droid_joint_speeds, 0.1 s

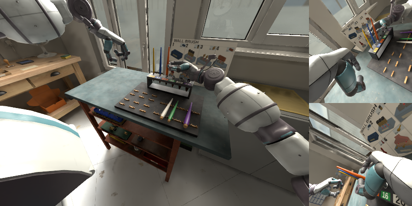R joints 107 3 -71 77 128 -29 37, 698 435 175, -64 77 3, 76 64 -11, 10, tips 24 36 133, 26 79 135, 9 54 92. L joints 97 112 -49 108 111 -62 -10, 522 652 187, -1 -1 -100, -98 17 1, 9, tips 24 -37 133, 27 -78 135, 9 -54 93. Torso joints 270. Camera 239 62 388, 53 55 -64, 72 -69 0

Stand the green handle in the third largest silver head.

[-0.02, 0.12, 0.12, 0.00, 0.03, -0.17, -0.04, 0.91, 0.000, 0.000, 0.000, 0.000, 0.000, 0.000, 0.000, 0.000, 0.000, 0.00, 0.00, -0.01, -0.01, 0.01, 0.00, -0.01, 0.93, 0.000, 0.000, 0.000, 0.000, 0.000, 0.000, 0.000, 0.000, 0.000, 0.000]
